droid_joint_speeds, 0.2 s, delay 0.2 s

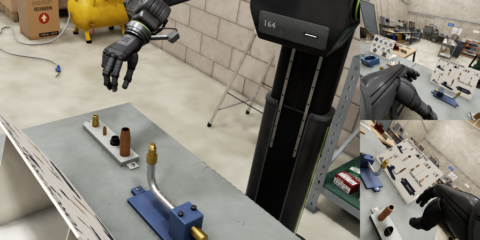R joints 41 58 -46 123 -149 67 -130, 538 -219 171, 26 3 -97, 96 10 26, 34, tips 13 16 105, 20 62 106, 5 62 105, -9 34 56, -18 33 50. L joints 59 117 -40 133 110 -39 73, 399 312 401, 32 -71 -63, -89 -45 6, 81, tips 13 10 103, 18 -89 104, 3 -89 105, -11 -90 102, -24 -88 86. Torso joints 825. Base. Camera 1141 381 570, -71 -50 -49, -61 79 9

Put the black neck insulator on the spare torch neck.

[0.02, -0.19, -0.16, -0.41, 0.15, 0.01, -0.19, 0.58, 0.000, 0.000, 0.000, 0.000, 0.000, 0.000, 0.000, 0.000, 0.000, 0.000, 0.000, 0.000, 0.000, 0.000, 0.000, 0.00, 0.00, 0.00, 0.00, 0.00, 0.00, 0.00, 0.00, 0.000, 0.000, 0.000, 0.000, 0.000, 0.000, 0.000, 0.000, 0.000, 0.000, 0.000, 0.000, 0.000, 0.000, 0.000, 0.000, 0.000, 0.000, 0.00]
